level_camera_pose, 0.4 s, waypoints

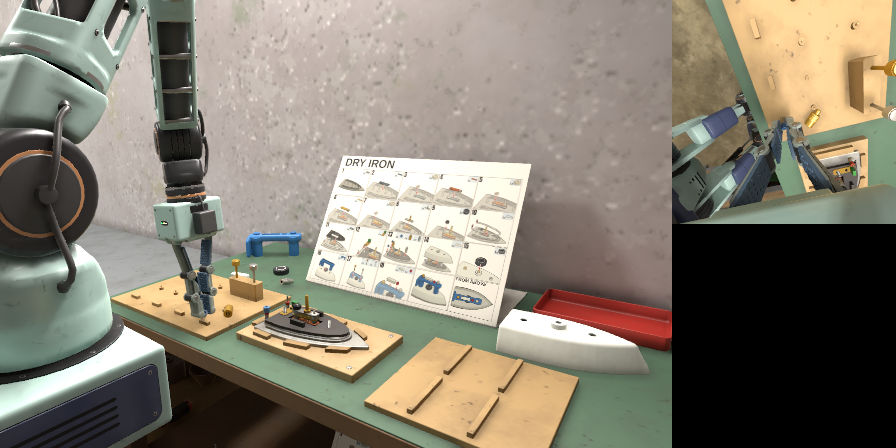R -239 319 765, 7 100 -6, 60 1 80, 9. Base. Camera 1204, 0 23 97, 100 2 0
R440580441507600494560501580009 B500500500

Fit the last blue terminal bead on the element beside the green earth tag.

R439581442538588472560500580000
